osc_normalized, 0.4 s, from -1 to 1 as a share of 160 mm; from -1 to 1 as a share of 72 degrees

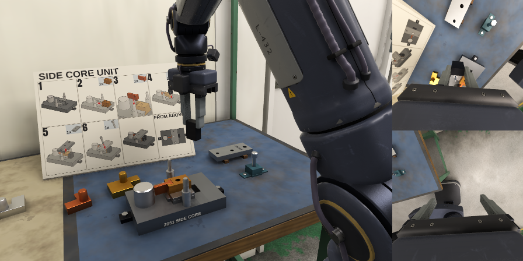R 394 -209 310, 0 0 -100, 0 -100 0, 110. L 475 310 159, 1 0 -100, -83 -56 -1, 32. Base. Camera -128 448 363, 91 -22 -35, -24 -97 -3

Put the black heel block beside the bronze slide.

[-0.002, 0.000, 0.001, 0.000, 0.000, 0.000, -1.00, -0.426, 0.121, -0.105, 0.001, 0.006, -0.258, 1.00, 0.000, 0.000, 0.000]
